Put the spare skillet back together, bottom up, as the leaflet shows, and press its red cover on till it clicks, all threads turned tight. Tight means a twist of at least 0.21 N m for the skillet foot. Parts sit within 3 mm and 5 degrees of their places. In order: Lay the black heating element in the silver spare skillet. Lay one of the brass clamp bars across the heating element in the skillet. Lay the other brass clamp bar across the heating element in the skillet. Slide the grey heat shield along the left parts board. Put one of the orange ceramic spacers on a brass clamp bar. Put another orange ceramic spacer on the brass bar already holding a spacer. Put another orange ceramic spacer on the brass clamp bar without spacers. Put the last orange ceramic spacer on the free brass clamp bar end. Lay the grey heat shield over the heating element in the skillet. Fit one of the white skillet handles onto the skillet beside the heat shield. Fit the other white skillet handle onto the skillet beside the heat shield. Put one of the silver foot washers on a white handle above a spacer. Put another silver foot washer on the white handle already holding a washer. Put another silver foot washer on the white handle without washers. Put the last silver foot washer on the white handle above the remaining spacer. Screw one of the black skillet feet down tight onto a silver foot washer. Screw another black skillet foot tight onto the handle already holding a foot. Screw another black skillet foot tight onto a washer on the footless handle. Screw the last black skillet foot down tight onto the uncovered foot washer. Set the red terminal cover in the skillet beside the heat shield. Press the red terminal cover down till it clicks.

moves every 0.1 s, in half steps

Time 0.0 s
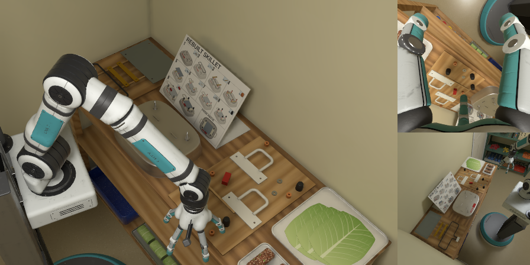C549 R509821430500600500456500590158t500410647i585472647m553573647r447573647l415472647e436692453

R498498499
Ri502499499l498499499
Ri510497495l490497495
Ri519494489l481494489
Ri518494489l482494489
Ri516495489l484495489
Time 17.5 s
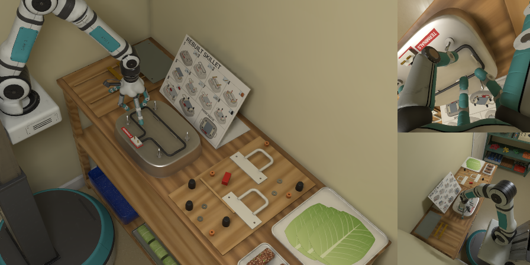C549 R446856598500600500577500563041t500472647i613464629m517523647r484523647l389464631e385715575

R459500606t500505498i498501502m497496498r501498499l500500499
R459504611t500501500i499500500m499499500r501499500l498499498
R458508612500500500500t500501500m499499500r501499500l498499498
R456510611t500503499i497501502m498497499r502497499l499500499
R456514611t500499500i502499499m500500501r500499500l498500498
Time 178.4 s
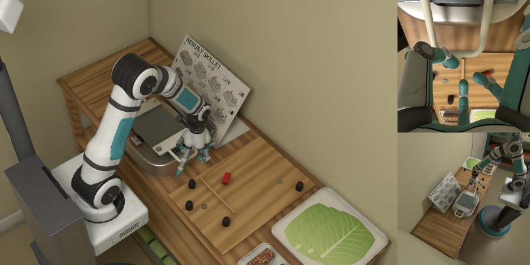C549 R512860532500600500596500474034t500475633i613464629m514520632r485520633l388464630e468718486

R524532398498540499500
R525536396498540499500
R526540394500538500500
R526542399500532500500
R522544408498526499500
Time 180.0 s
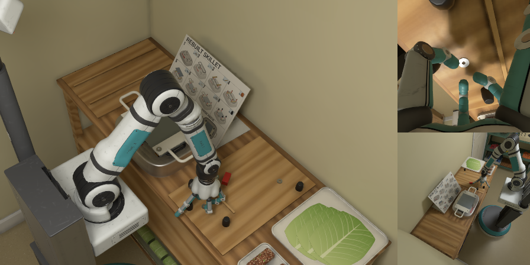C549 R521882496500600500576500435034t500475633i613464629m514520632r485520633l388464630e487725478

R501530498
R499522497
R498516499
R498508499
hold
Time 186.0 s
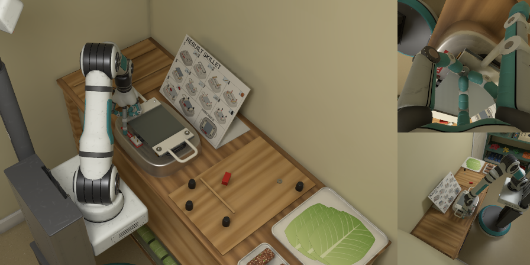C549 R441863588500600500594500533016t500484632i598468641m509512632r491512632l406469642e439729514

R499508497
R499510497
R499510497i503499498m499498499r501499499l501500501
Rt500501500i501500499m500499500l500500501
Rt500499500i501500500m500501500r500501500l500500499
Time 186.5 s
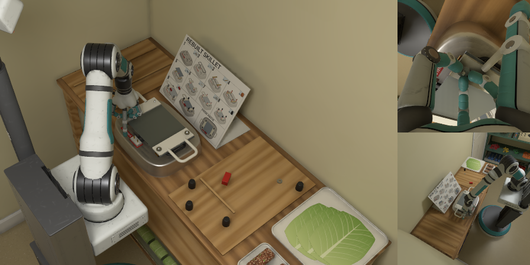C549 R441865588500600500594500533016t500484632i598468641m509512632r491512632l406469643e439731516

Rr499501500l500500499
Rt500498500i501500499m501501500
Rt500496500i506498496m503503500r497503500l492498496
Rt500495500i510497492m504505500r497505500l491497495
Ri510497492l486496491
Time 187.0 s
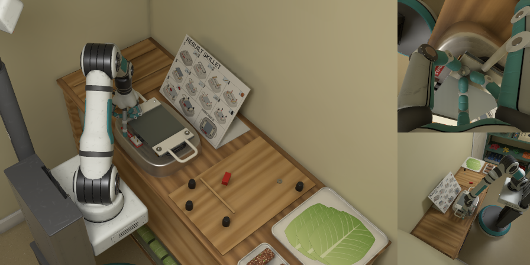C549 R441865588500600500594500533025t500479632i604466637m512516632r488516632l399467639e439731515

Ri508497493l488496491
Ri507498494
Ri505498496l495498495
Rl497499497
hold
hold
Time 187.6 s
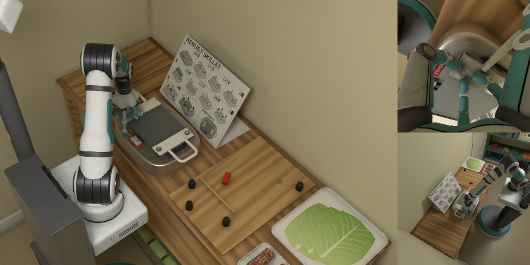C549 R441865588500600500594500533029t500478632i613463629m513518632r487518632l388464629e439731515

R502476497
R510450492501502498500t500498500m501502500r499502500
R536436482501506498500t500497500r498502500
R566434472500508500500
R592444464500510500500
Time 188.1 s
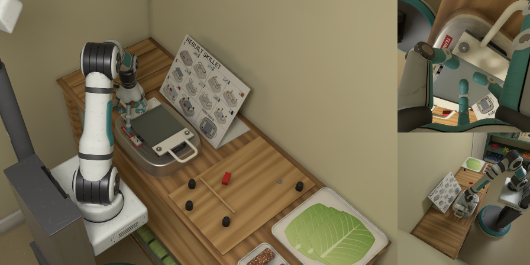C549 R449853585501600500595499530033t500475632i613463629m514520632r486519632l388464629e442724507

R606458456500512500500
R612472453500514500500
R615478452500516500500
R615484452498518499500
R615488452498518499500
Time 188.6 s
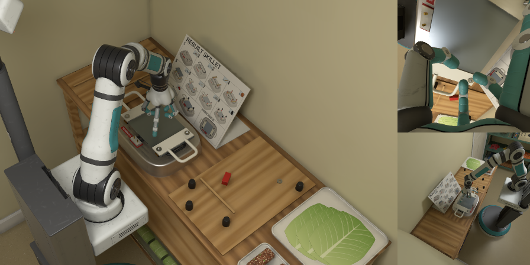C549 R480845573500600500599500516034t500475632i613463629m514520632r485520632l388464629e454719497

R615492452500518500500
R615496452501520498500
R615500452499520497500
R615502452498520499500
R615504452498520499500
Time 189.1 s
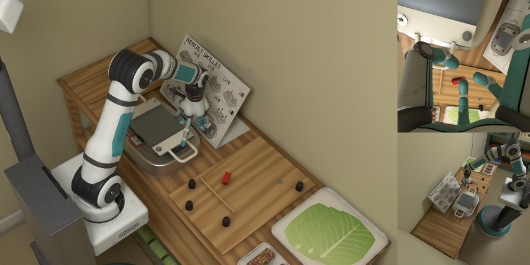C549 R512845560499600500600501497034t500475632i613463629m514520632r485520632l388464629e466720493

R615508452501520498500
R615510452501522498500
R615512452499522497500
R608514455499520497500
R605516458501518498500
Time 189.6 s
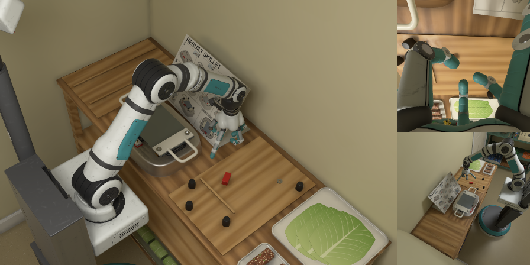C549 R544848547500600500597500477034t500475632i613463629m514520632r485520632l388464629e481727492

R603518457500516500500
R604522455500516500500
R608528455501516498500
R608532455499516497500
R607540457499514497500
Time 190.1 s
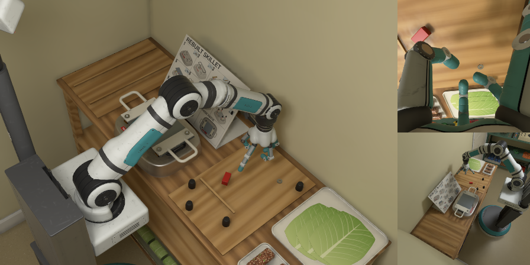C549 R574856535500600500592500462034t500475632i613463629m514520632r485520632l388464629e499741490

R602548459501514498500
R587560464501512498500
R569568471501508498500
R538566483499504497500
R510556495499502497500
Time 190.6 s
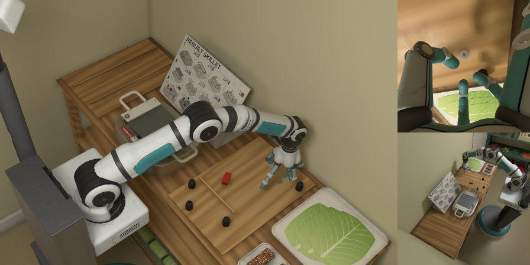C549 R595871527499600501588501453034t500475632i613463629m514520632r485520632l388464629e513763488

R498530499
R497508501
hold
hold
hold
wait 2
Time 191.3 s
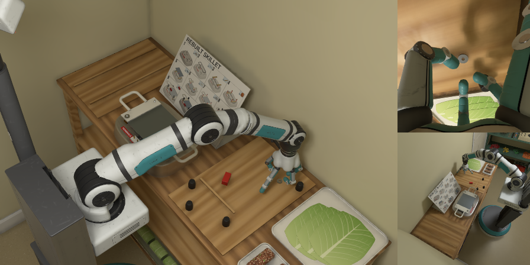C549 R596877527501600500588500453034t500475632i613463629m514520632r485520632l388464629e514765489

R496498500
hold
hold
hold
R499518497
R501538498499500502500
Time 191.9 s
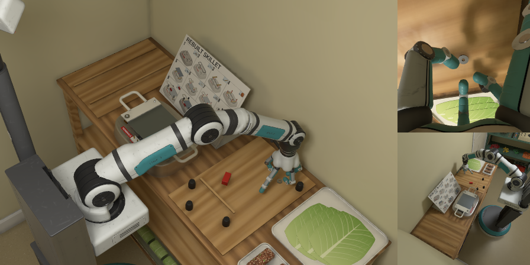C549 R596879527501600500588500453034t500475632i613463629m514520632r485520632l388464629e514766489

R501540498
R498530499
R497522498
R498514499
R500506500
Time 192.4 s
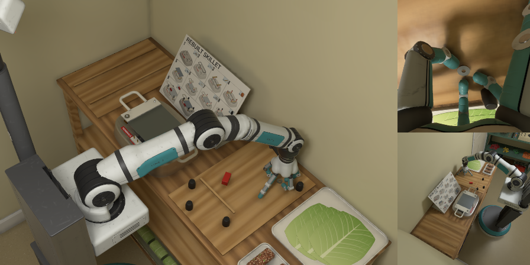C549 R596887527500600500588500453034t500475632i613463629m514520632r485520632l388464629e516773490

R498502499
hold
Rt500502501m499499501r501499501
Rt500505501m498496501r503497501
hold
Rt500505500m497496500r503496500
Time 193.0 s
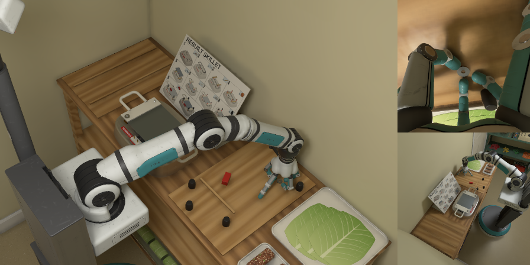C549 R596887527500600500588500453029t500478633i613463629m513518633r487518633l388464629e516773490

Rt500505500m497496500r503496500
Rt500505500m497496500r503496500
Rt500505500m497496500r503496500
Rt500505500m497496500r503496500
Rt500501499m499499499r501499499
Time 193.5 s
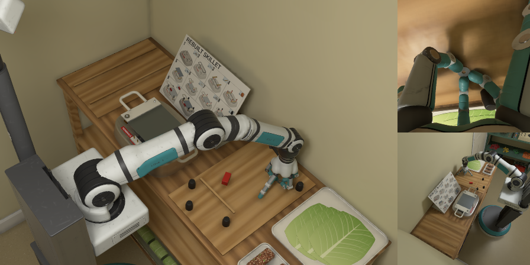C549 R596887527500600500588500453016t500484633i613463629m510513633r490514634l388464629e516773490

Rt500503497i498501501m498498497r502497497l502501502
Ri495502504l504501504
Ri494502505l506502505
Ri494502505l506502505
Ri494502505l506502505
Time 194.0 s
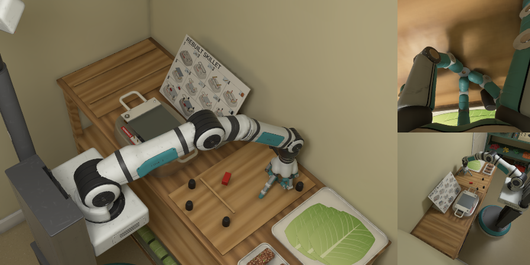C549 R596887527500600500588500453016t500484633i608465633m509513632r490514632l393465634e516773490

Ri494502505l506502505
R499500497
R499494497i494502505l506502505
R499486497
R498472499i494502504l506502504
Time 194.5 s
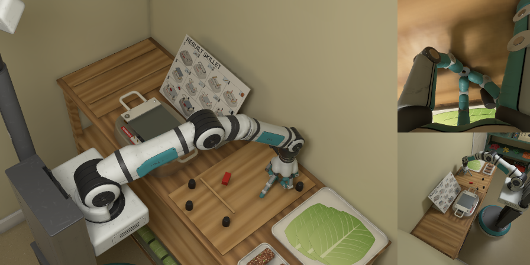C549 R596886527500600500588500453016t500484633i603467638m509513632r491513632l397467638e516772490

R498458499i497501502l502500501
R495436501500498500500
R486418503500492500500i497501502l502501501
R468408518500484500500
R444410534500476500500
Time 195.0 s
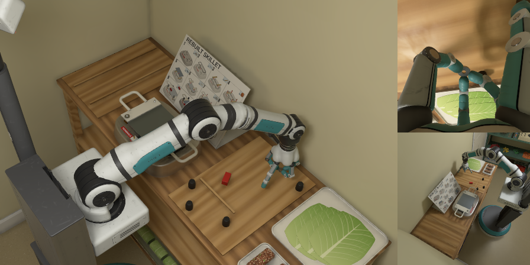C549 R594870528500600500590500457016t500484633i599468640m509513632r491513632l401468640e511758489

R423422547500470500500l504501502
R413436552500466500500
R408450557499462502500
R407458558501460503500
R408468557501460503500
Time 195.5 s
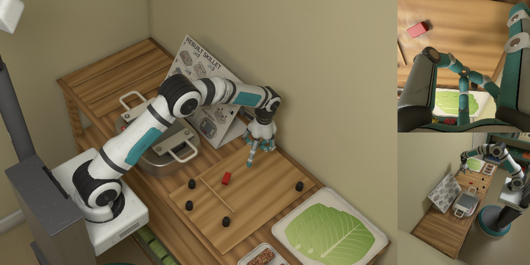C549 R569851544500600500600500492016t500484633i597469642m509513632r491513632l405469642e495739493

R409472555500458500500
R406478556500456500500
R405480557501456503500
R403484561501454503500
R400486561500450500500
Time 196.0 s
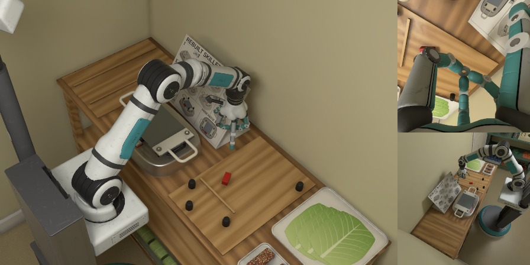C549 R543846561500600500594500534016t500484633i597469642m509513632r491513632l405469642e481731498

R398488560500450500500
R400490561502450501500
R401494560501452503500
R400496561501454503500
R400498561502454501500
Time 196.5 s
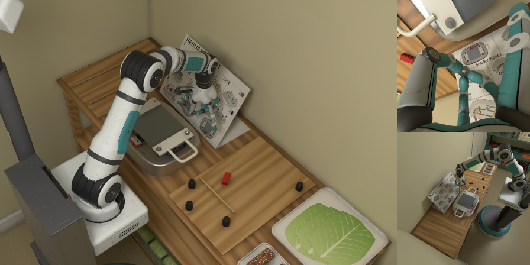C549 R515844580500600500568500573016t500484633i597469642m509513632r491513632l405469642e469729505

R398500560500456500500
R398504560500458500500
R400508561502460501500m499497499r501497499l501501501
R403512561502464501500
R404518559502470501500
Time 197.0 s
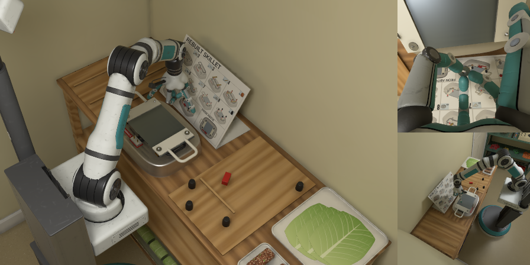C549 R487846598500600500534500594016t500484633i597469642m510512633r490513633l406470643e458732514

R410526553502474501500
R424534545502480501500
R454540526502488501500
R483542509502494501500
R497526498
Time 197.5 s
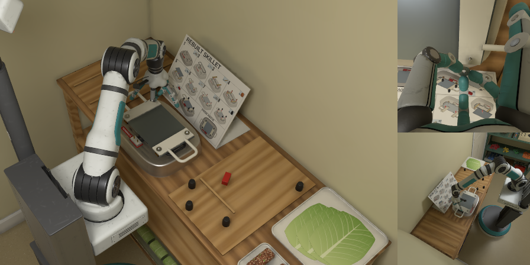C549 R470857608500600500518500598016t500484633i597469642m510512633r490513633l406470643e452740523

R499508497
R499498497500500500500
hold
hold
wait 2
R502496497
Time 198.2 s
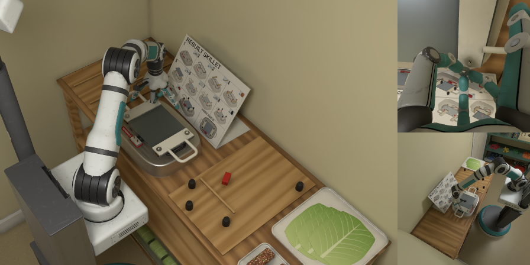C549 R470858608500600500518500598016t500484633i597469642m510512633r490513633l406470643e452741523

R503496495
hold
hold
hold
R492506505
R487514511
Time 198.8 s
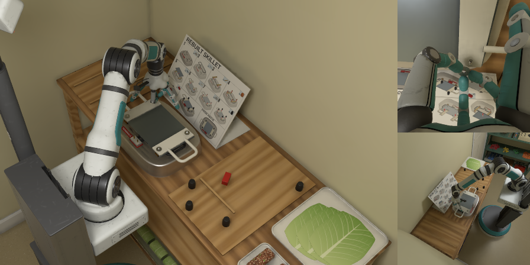C549 R470858609500600500518500598016t500484633i597469642m510512633r490513633l406470643e452742523

R488516509
R492512505
R496510500
R499508497
R500508496
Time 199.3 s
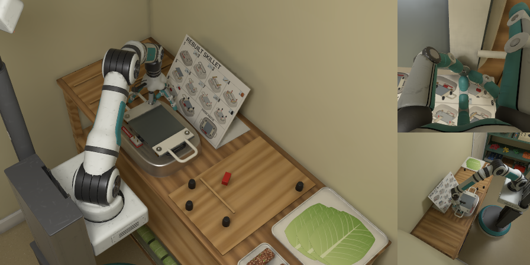C549 R468863611500600500518500598016t500484633i597469642m510512633r490513633l406470643e452744526

R499508497
R499510497
R499510497m499498498r501498498
Rt500501499m500499499r500499499
Rt500499500m500501500r500501500
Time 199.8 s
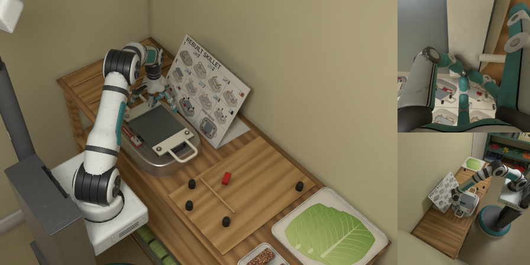C549 R468865610500600500518500598016t500484633i597469642m510512633r491513633l406470643e452746527

Rr499501500
Rt500498500m501501500
Rt500496500i506498495m502503500r498503500l492497495
Rt500494500i510497493m504505500r497505500l487496492
Ri511496492r497504500l487496491
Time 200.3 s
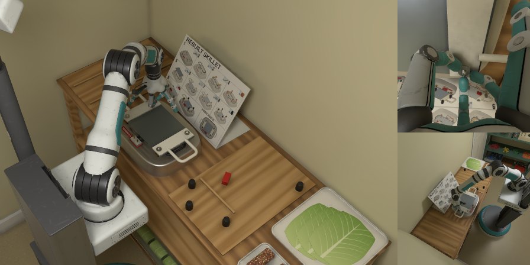C549 R468865610500600500518500598023t500480633i601467638m512515633r489516633l400468640e452746527

Ri510497492m502503500l490496492
Ri506498494l493497493
Ri504499496l494498495
hold
Ri504499496
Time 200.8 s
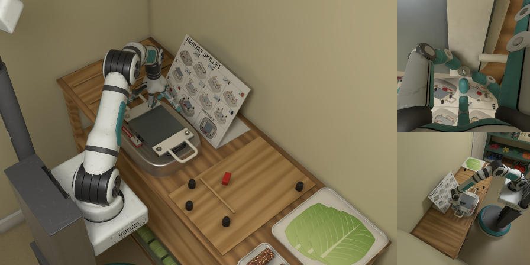C549 R468865610500600500518500598029t500477633i609465633m514518633r487518633l387464629e452746527

hold
hold
R500480496
R502462492i506498494
R509458477
R513464466i504498496
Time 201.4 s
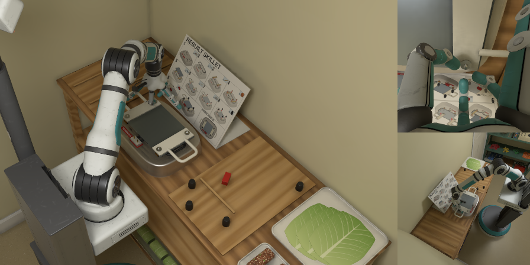C549 R469859609500600500518500598029t500477633i610465632m514518633r487518633l387464630e452741524

R510476476i504498496
R503490490
hold
hold
hold
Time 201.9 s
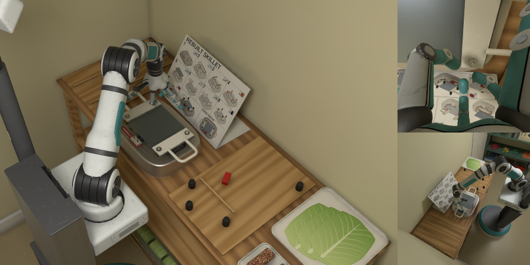C549 R470857606500600500518500598029t500477633i612463630m514518633r487518633l387464630e452739521

hold
Rt500497503i500501500m501502503r499502503l501500501
Rt500483511i494502505m510514511r490514511l507502506
Rt500462516i484505511m524534517r476534517l517505512
Rt500446512i479507513m531543512r469543512l523507515
Rt500454504i482506510m528539504r472539504l520507512
Rt500468498i490503504m519526497r481526497
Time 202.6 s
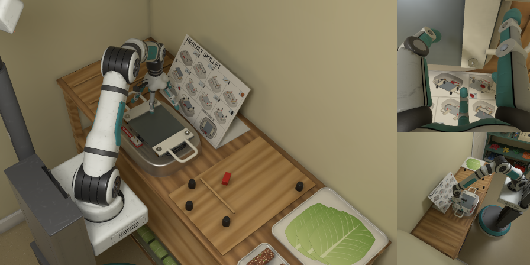C549 R470857606500600500518500598132t500425650i588472647m543559650r457559650l408470644e452739521

Rt500485497i498501500l506502503
Ri502499497m504506498
hold
R503488488t500506500i500500497m498498500r501498500l504501500
R508470475t500510500i496501498m496494500r504495500l507502500
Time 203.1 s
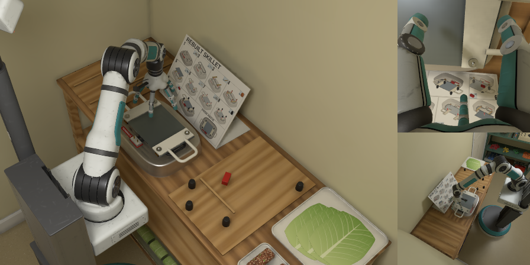C549 R470856605500600500518500598158t500411647i583473648m552572647r448572647l415472647e452738521

R515462460500498500500t500512500i493502499m494492500r506492500l510503500
R518470448t500510499i491503499m494492499r506491499l510503499
R520480440500498500500i490503499m494492499r506492499l510503499
R521486438500498500500t500505500i490503500m494492500r506492500l509503500
R521490438500496500500t500504500i490503500m494491500r506492500l510503500
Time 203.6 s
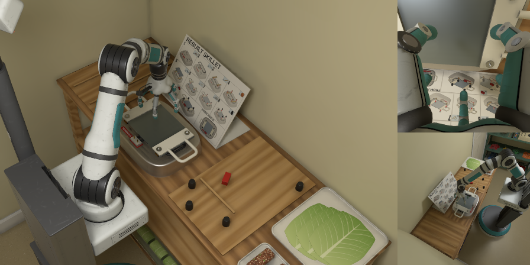C549 R475849591500600500516500599130t500426646i570477647m543559647r457559647l430477647e453728510

R521494438t500505500i489504500m493491500r506491500l510503500
R521496438498496499500t500507500i489504500m493491500r507491500l511504500
R523498439t500508500i489504500m493491500r507491500l511504500
R521498438500496500500t500508500i489504500m493491500r507490500l511504500
R522500436500496500500t500508500i489504500m493490500r507490500l511503500
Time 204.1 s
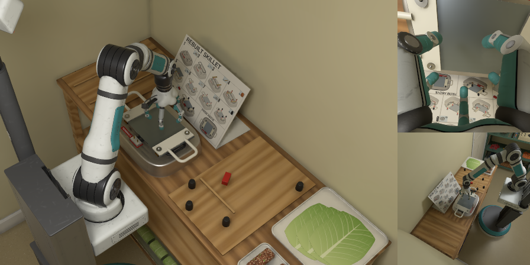C549 R481849575500600500512500599102t500436647i554483647m533546647r467546647l446483647e455721500

R522500436500496500500t500508500i489504500m493490500r507490500l511503500
R521502438500496500500t500508500i489503500m493490500r507490500l511504500
R521502438t500509500i488503500m493490500r507490500l512504500
R521504438498496499500t500510500i488504500m493490500r507490500l512504500
R521506438498496499500t500511500i488504500m493490500r507490500l512504500
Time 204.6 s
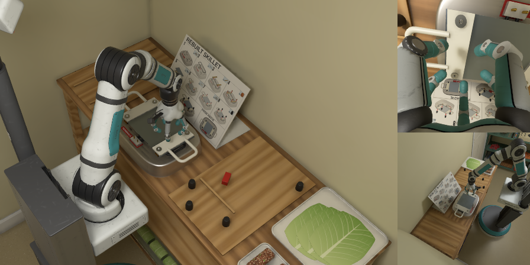C549 R487850558500600500509500600069t500450647i537488647m523532647r477532647l462488647e456716491

R521506438500496500500t500511500i493502500m497495500r503495500l510503500
R521506438500496500500t500511500i495502500m497495500r503495500l505502500
R521506438500496500500t500511500i496501500m498497500r502497500l504501500
R521508438498496499500t500511500
R521510438498496499500t500503499i494502498m496495498r504495498l506502498
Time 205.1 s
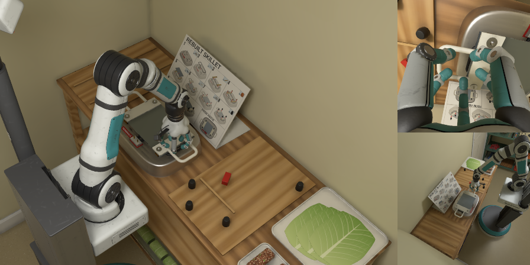C549 R493852541500600500505500600046t500467647i528491647m518524647r482524647l472491647e457713484

R521512438500496500500t500501500i499500500m499499500r501499500l501500500
R521512438500496500500t500502500
R521512438500496500500t500504499i497501499m498498499r502498499l502501499
R522514441t500501500i501500500m501501500r500501500l499500500
R522514441498496499500i500501500m500500499r500500499l500500499
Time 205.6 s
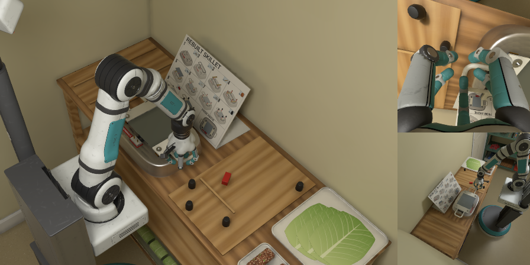C549 R499856525500600501501499600039t500471646i525492646m516522646r484522646l474492646e459712478

R520516440t500500501i502499501m501502501r499502501l498499501
R520518440500498500500
R519522441500498500500
R520526444498496499500t500501500i501500500
R519528446
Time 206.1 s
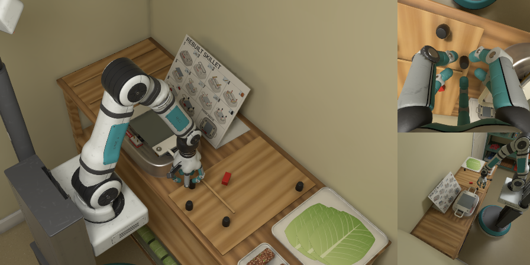C549 R504862509500600500498500600042t500471647i527491647m517524647r483524647l472491647e464713475

R517532452501498498500
R513538463
R506532478
R501514491
hold
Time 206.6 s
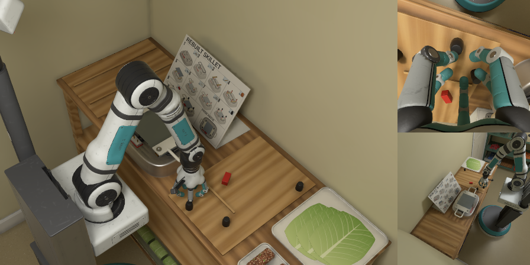C549 R507870501500600500497500600042t500471647i528491647m517524647r483524647l472491647e471716476

R499498497
hold
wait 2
R498500499
hold
hold
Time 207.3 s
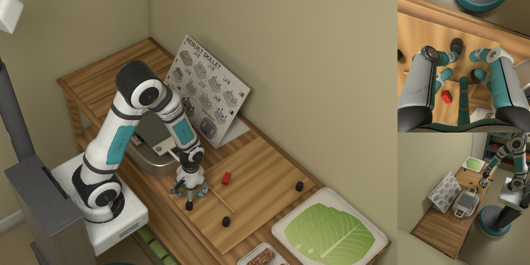C549 R507871501500600500497500600042t500471647i528491647m517524647r483524647l472491647e471716476

hold
R501510479
R499522462499500502500
R499532467
R499534478
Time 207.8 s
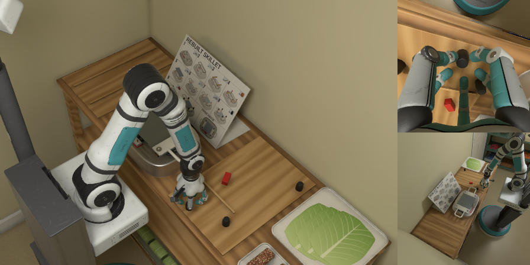C549 R507876495499600500497500600042t500471647i528491647m517524647r483524647l472491647e476718477

R500532488
R499526495
R499520497
R498514499
R498506499
